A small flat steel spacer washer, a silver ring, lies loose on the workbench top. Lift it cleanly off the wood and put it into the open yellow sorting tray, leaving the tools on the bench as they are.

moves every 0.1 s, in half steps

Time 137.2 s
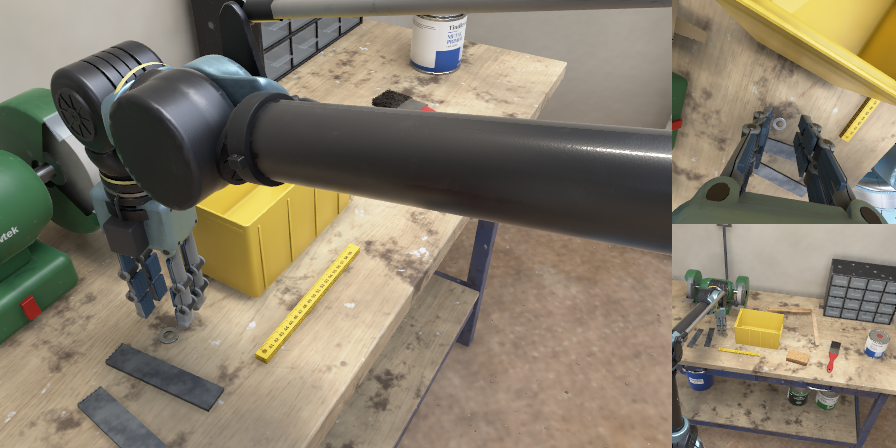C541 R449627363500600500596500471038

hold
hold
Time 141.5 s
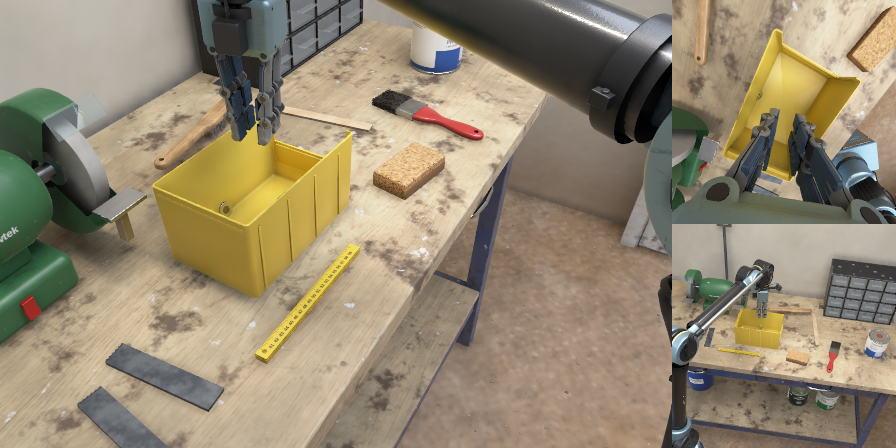C541 R470598411500600500596500471022

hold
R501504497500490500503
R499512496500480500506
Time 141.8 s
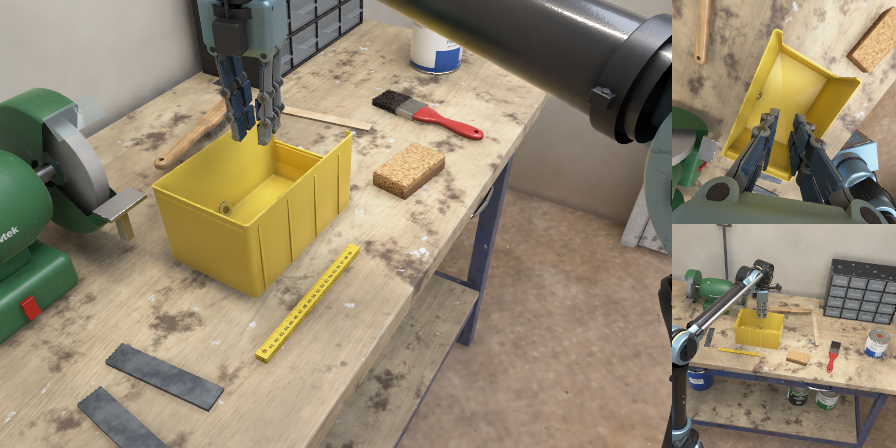C541 R470598410500600500596500473024

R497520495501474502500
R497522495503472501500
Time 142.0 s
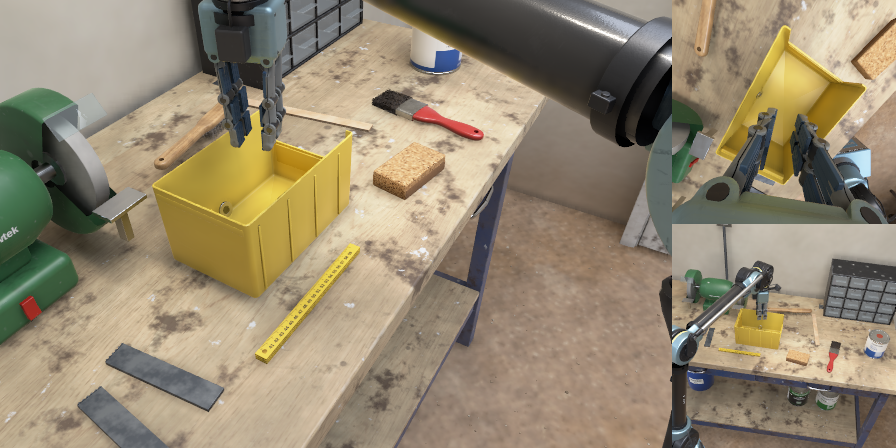C541 R470600410500600500598500482028

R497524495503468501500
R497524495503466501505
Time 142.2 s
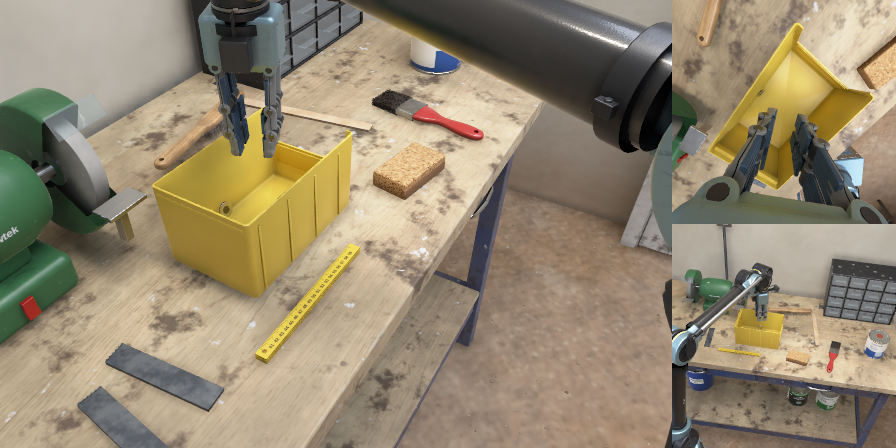C541 R469603410500600501600500493028

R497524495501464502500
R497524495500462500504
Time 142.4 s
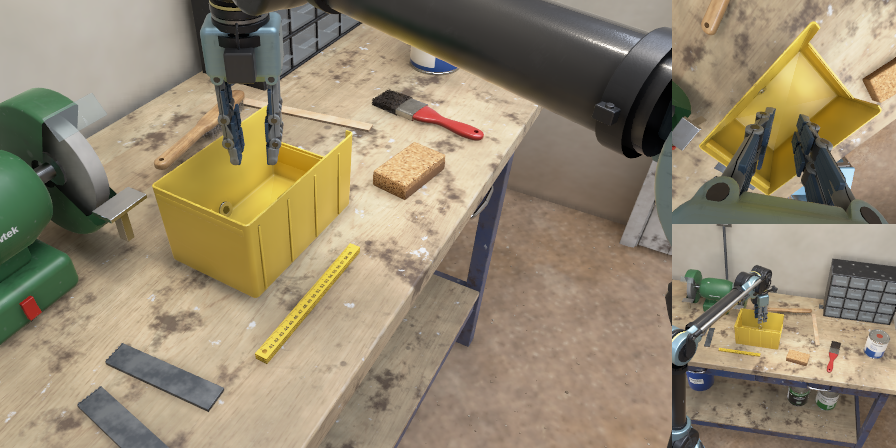C541 R469606410499600501600501505033

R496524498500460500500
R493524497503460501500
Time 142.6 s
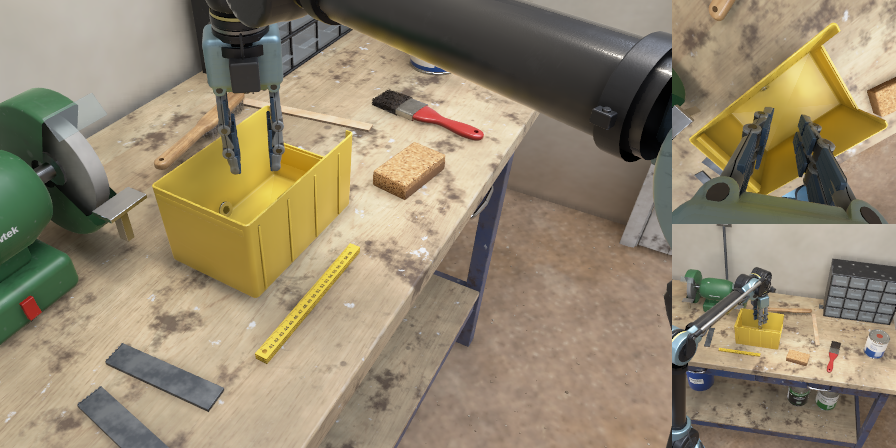C541 R469609410499600501598501519037

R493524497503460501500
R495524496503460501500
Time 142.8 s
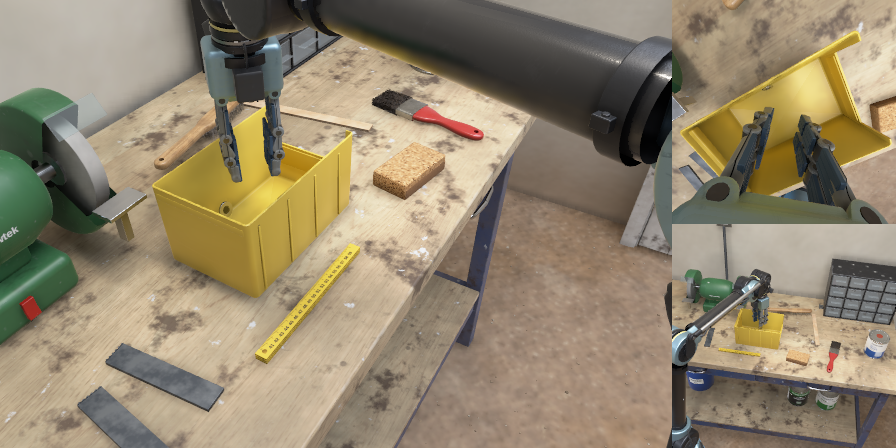C541 R468611409499600502594501533037

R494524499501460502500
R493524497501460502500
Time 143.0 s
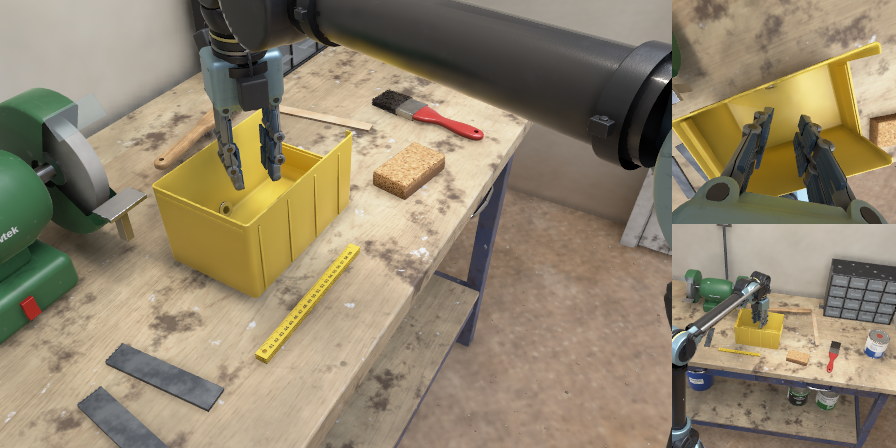C541 R467614409498600502589501546037

R492524498503460501500
R492522498503462501500
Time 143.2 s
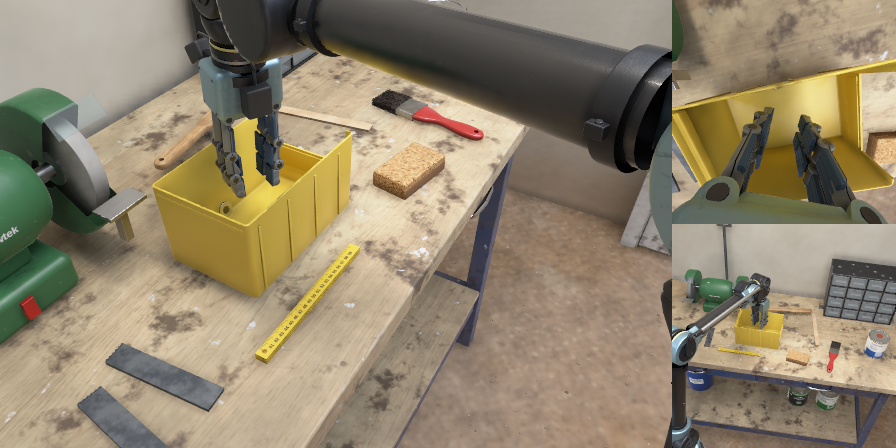C541 R467617409497600503581501558037

R490524499500464500500
R488524501500464500500
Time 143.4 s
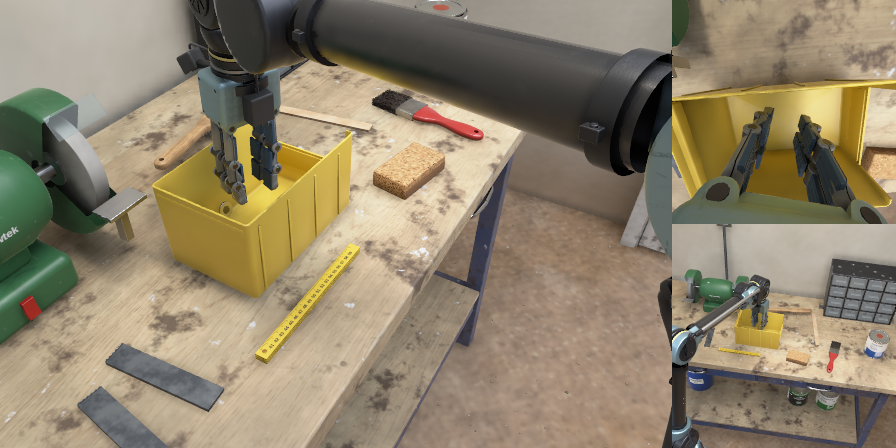C541 R466619410497600503573501568037

R487522502503466501500
R488520503503470501500
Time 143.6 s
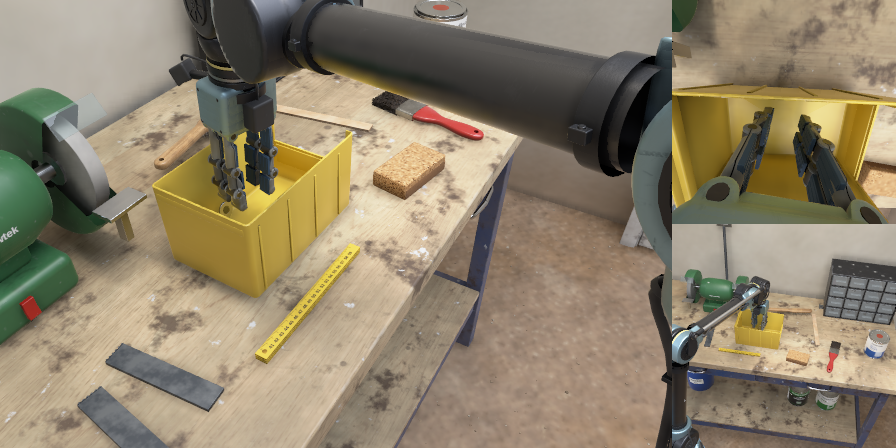C541 R464622410496600503564500577037

R489516502501474502500
R491514501500476500500
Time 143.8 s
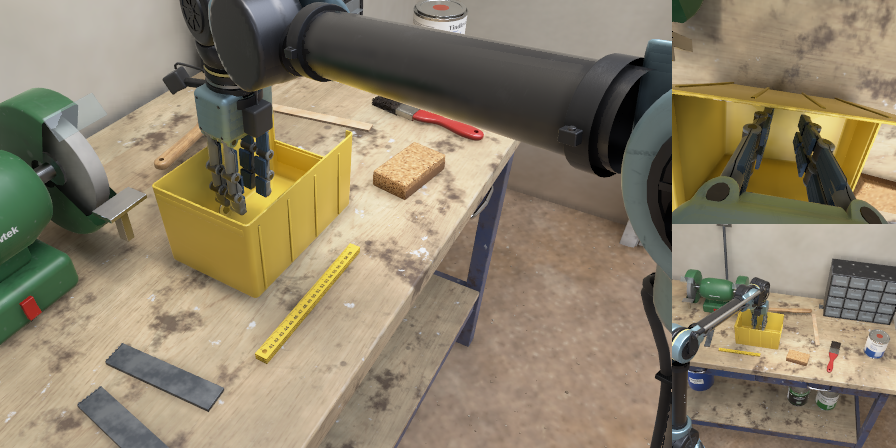C541 R463624411496600503556500583037

R496506501500484500500
R497500499
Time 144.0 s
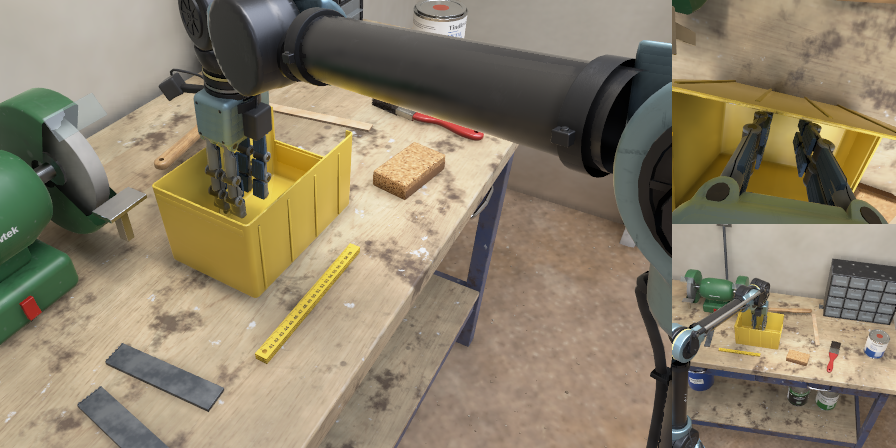C541 R462625411496600502551500586037

hold
hold
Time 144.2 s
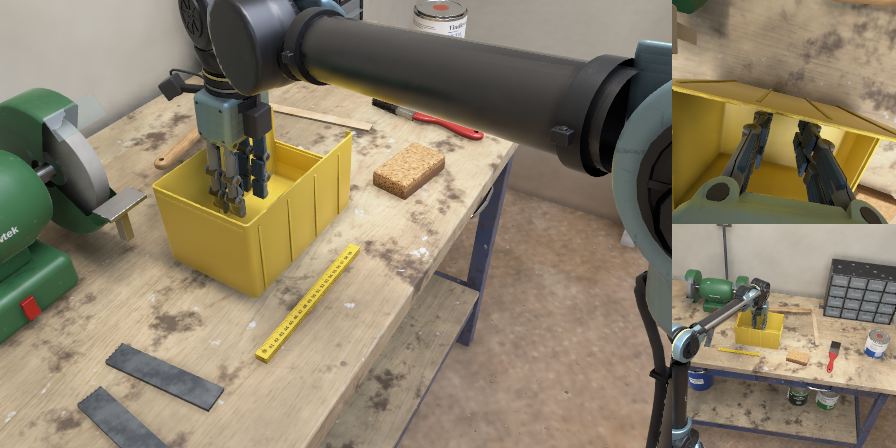C541 R462625411496600502550500586037

hold
R492516503
R486532507
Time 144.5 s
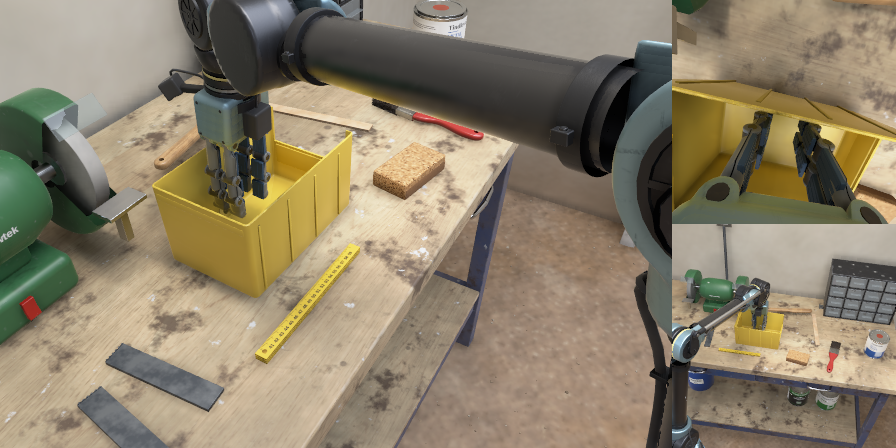C541 R462626411496600502550500586037

R484538508
R491528504500502500500
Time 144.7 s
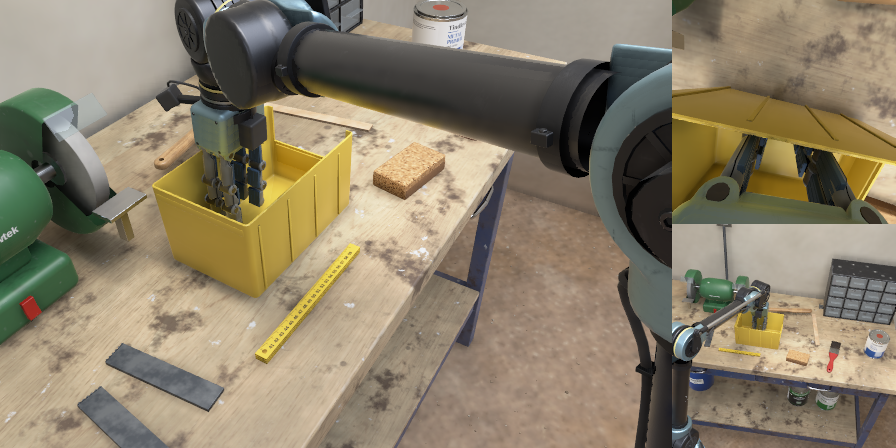C541 R460631412496600502550500586037

R494520502
R497512502
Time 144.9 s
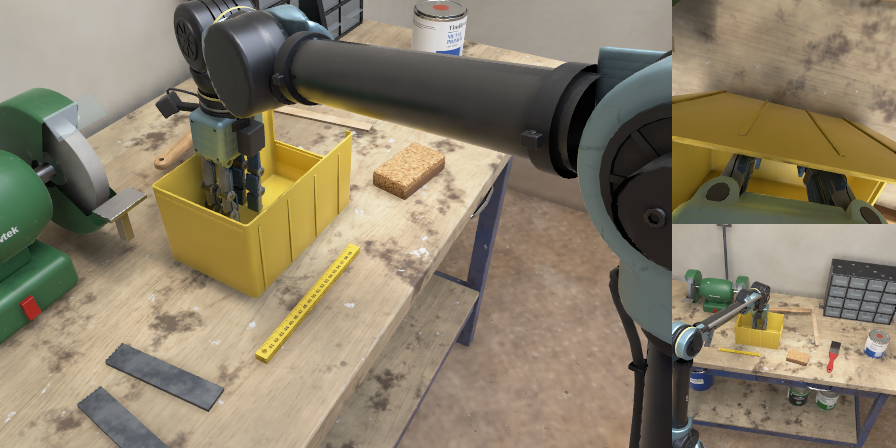C541 R459633412496600502551500586037

R498504501
R499500498
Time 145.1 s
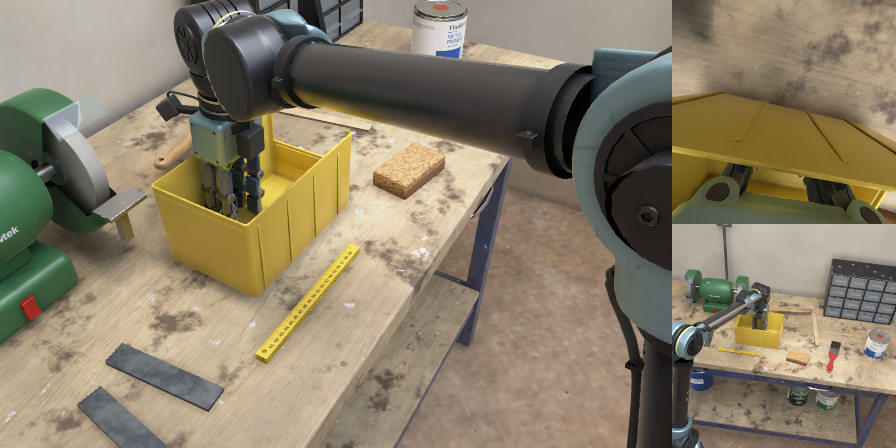C541 R459634413496600502551500586037

R501498497501500502492
hold
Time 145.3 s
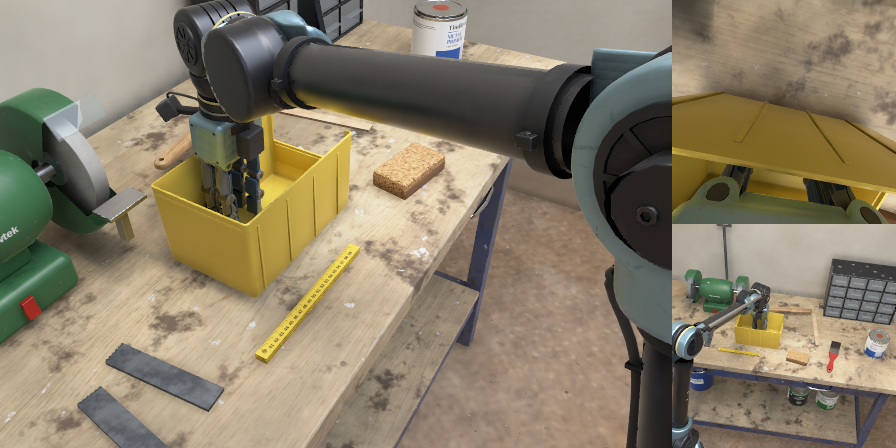C541 R459634413495600503551500586036

hold
hold
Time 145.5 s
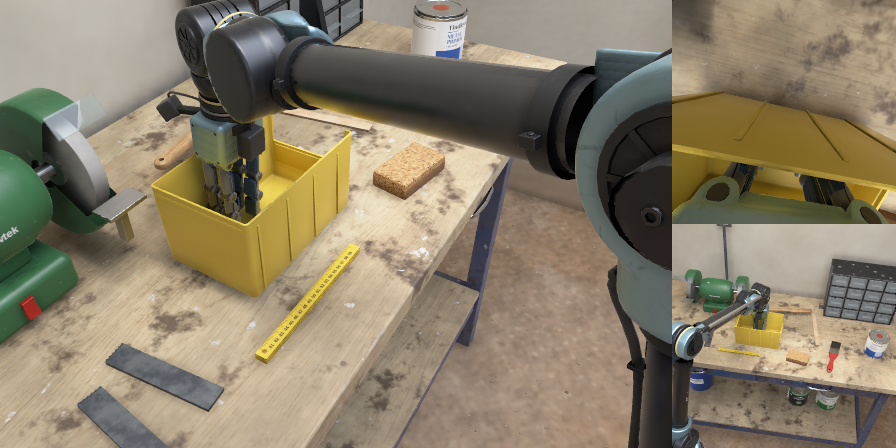C541 R459634413495600503551500586029

R501498497502500499491
hold
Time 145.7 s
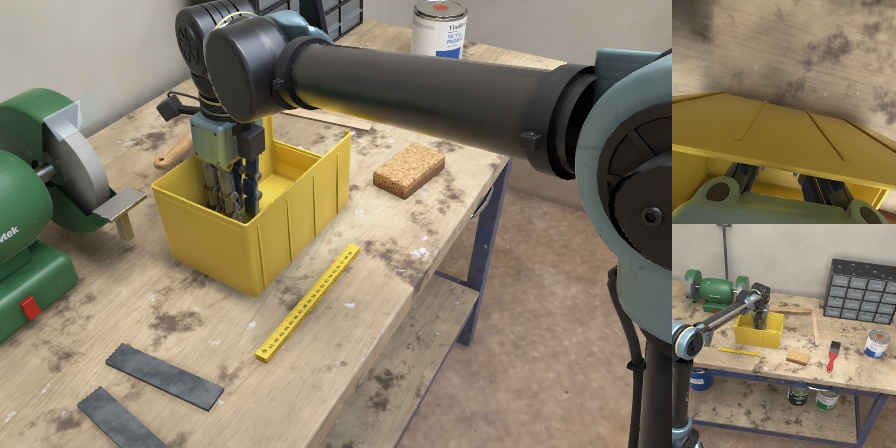C541 R459634413495600503551500586023

hold
hold
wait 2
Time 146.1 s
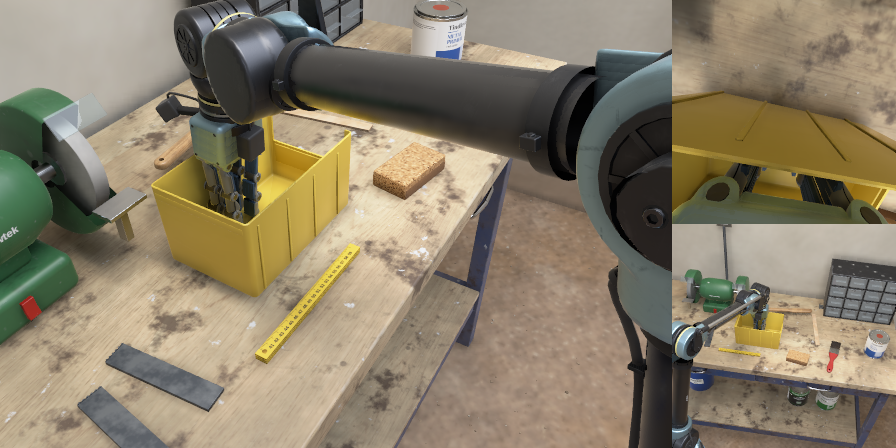C541 R459634413495600503551499586023

R510486493
R523474485499500498500
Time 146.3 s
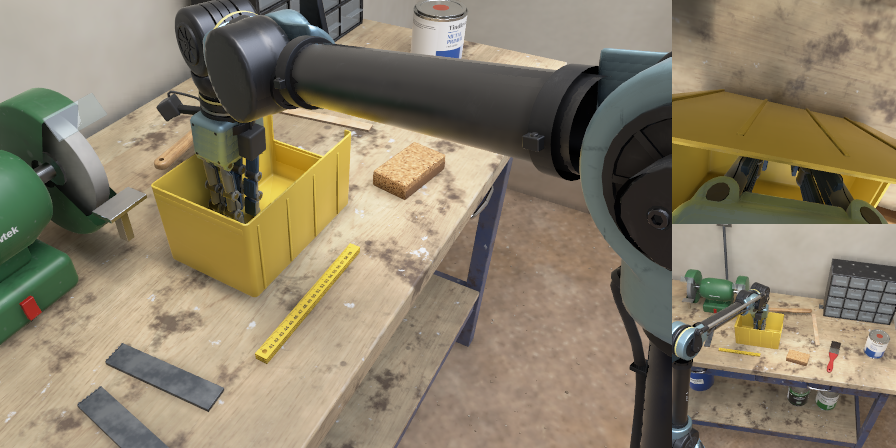C541 R460633412495600503551499586023

R541472475498500497500
R549480470497500495500
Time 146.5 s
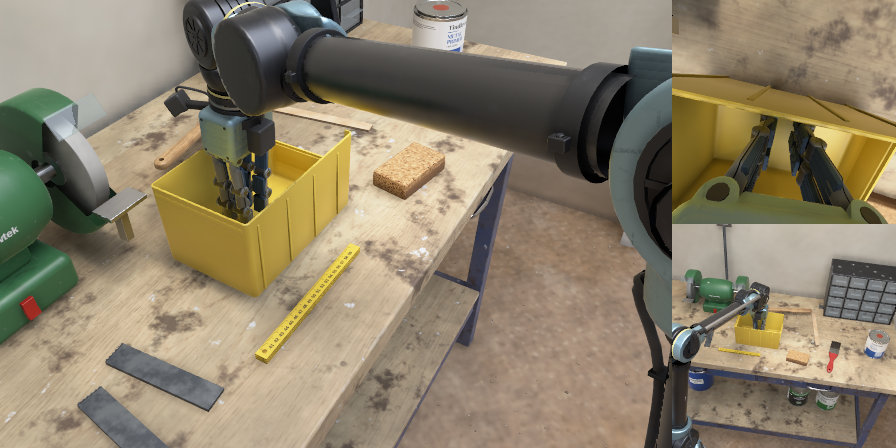C541 R465630410497600502551500586023

R549496470497500495500
R543510471495500496500
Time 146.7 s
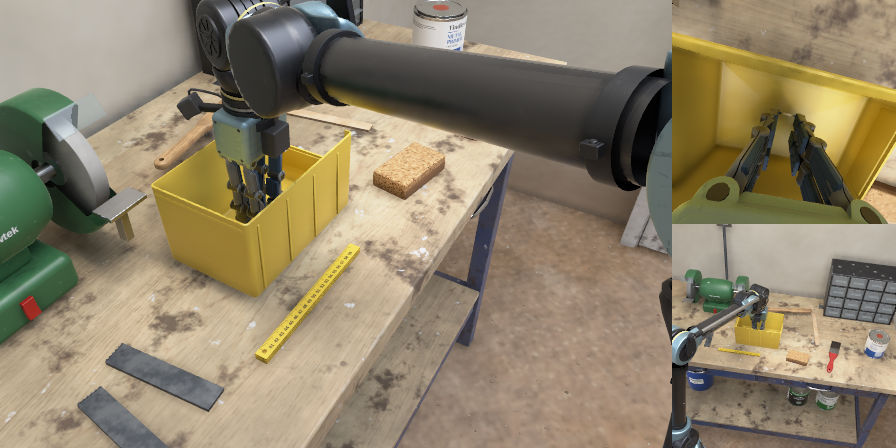C541 R470630407498600501551500586023

R530518480
R518516488498500497500
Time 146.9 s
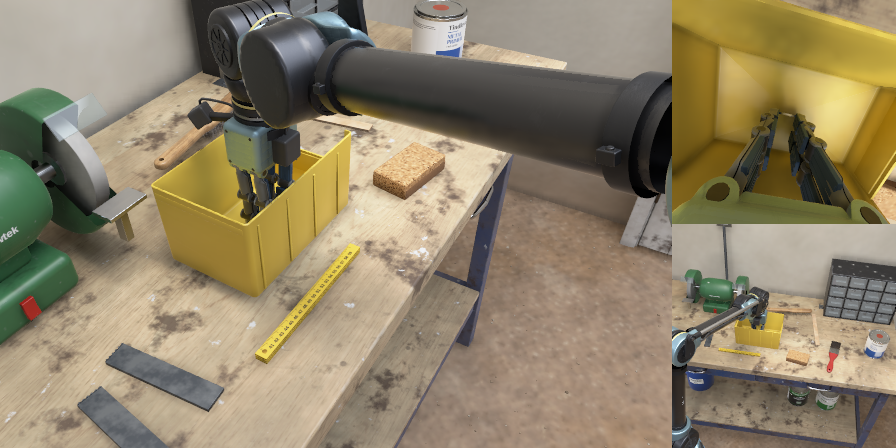C541 R473632405499600500551501586023

R502512496
R496508501
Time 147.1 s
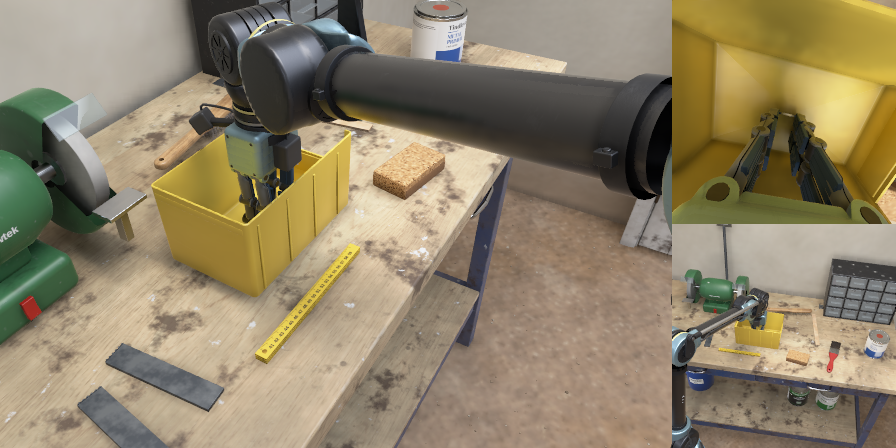C541 R473634405500600500551500586023

R492504503
R494504502
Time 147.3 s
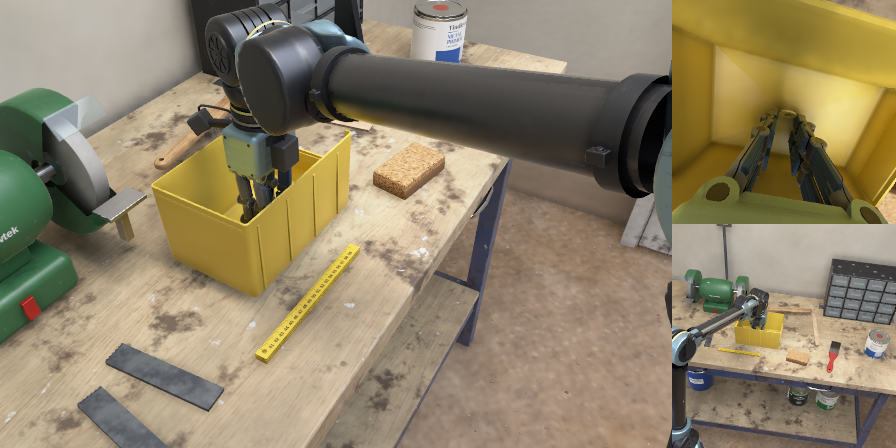C541 R472634405500600500551500586023

R496504501
hold
